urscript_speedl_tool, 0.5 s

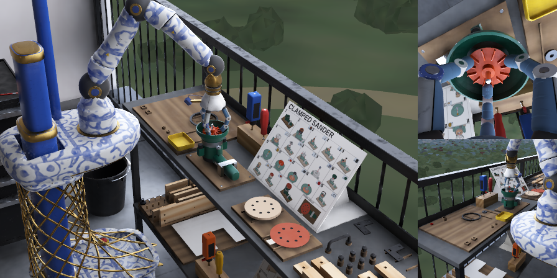R 13 1154 2064, -2 100 0, 42 1 91, 53, tips 0 -31 147, 31 18 147, -31 18 147. Base. Camera 1298, 0 50 86, 100 0 0

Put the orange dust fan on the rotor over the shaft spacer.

speedl(in_tool([0.000, 0.000, 0.001, 0.00, 0.00, 0.00]), a=5)
rq_move(146)
set_thumb([0.000, -0.028, 0.004])
set_index([0.018, 0.012, 0.004])
set_middle([-0.020, 0.011, 0.004])
set_base([0.000, 0.000, 0.000])
